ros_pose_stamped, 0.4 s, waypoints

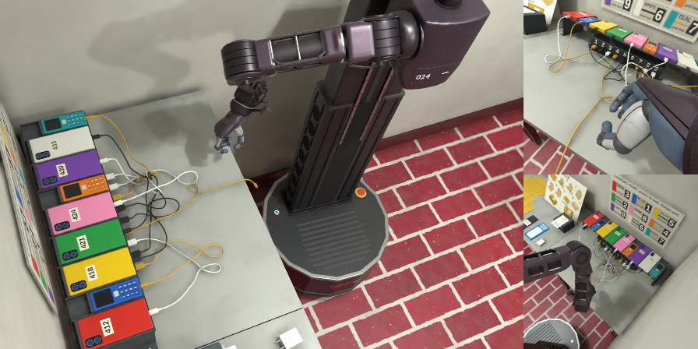R 10 -458 103, 41 7 -91, 18 -98 0, 9, tips 15 24 90, 15 54 92, 6 36 63, -8 34 55, -18 33 50. Base. Camera 850 -816 1450, -47 26 -84, 31 94 12
pose: {position: {x: 0.0096, y: -0.4578, z: 0.1034}, orientation: {x: -0.972, y: -0.090, z: -0.215, w: 0.018}}
gripper: {position: 0.0085}
thumb: {thumb_x: 0.0147, thumb_y: 0.0241, thumb_z: 0.0902}
index: {index_x: 0.0145, index_y: 0.0543, index_z: 0.0919}
middle: {middle_x: 0.0055, middle_y: 0.0362, middle_z: 0.0628}
ring: {ring_x: -0.0083, ring_y: 0.0341, ring_z: 0.0554}
little: {little_x: -0.0183, little_y: 0.0331, little_z: 0.0499}
base: {forward: 0.0000, left: 0.0000, turn_left: 0.000}

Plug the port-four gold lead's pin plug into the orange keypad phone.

pose: {position: {x: 0.0187, y: -0.4450, z: 0.0967}, orientation: {x: -0.929, y: -0.301, z: -0.207, w: 0.065}}
gripper: {position: 0.0086}
thumb: {thumb_x: 0.0147, thumb_y: 0.0239, thumb_z: 0.0903}
index: {index_x: 0.0143, index_y: 0.0542, index_z: 0.0919}
middle: {middle_x: 0.0055, middle_y: 0.0362, middle_z: 0.0629}
ring: {ring_x: -0.0084, ring_y: 0.0341, ring_z: 0.0549}
little: {little_x: -0.0181, little_y: 0.0332, little_z: 0.0500}
